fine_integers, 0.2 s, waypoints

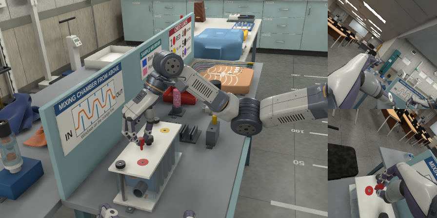R 661 -199 214, 0 0 -100, 82 58 0, 11, tips 15 33 124, 24 58 125, 6 58 125, -10 43 56, -22 42 51. L 563 233 368, 35 -94 -3, -90 -32 -31, 96, tips 15 12 123, 21 -106 124, 4 -106 125, -13 -107 122, -28 -104 102. Base. Camera 501 525 674, 11 -89 -45, -99 -10 -4
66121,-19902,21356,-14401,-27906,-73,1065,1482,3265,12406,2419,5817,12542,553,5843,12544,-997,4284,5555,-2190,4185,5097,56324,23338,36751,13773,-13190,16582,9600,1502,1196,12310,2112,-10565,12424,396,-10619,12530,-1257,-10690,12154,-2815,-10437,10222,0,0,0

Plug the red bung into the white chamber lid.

66052,-19712,19557,-14524,-28147,-325,0,1686,5196,11748,2197,4778,12166,532,4906,12137,-1044,4235,5565,-2150,4186,5091,56320,23335,36756,13772,-13190,16583,9600,1501,1195,12310,2112,-10563,12425,396,-10616,12531,-1257,-10692,12153,-2815,-10436,10223,2,-3,-1
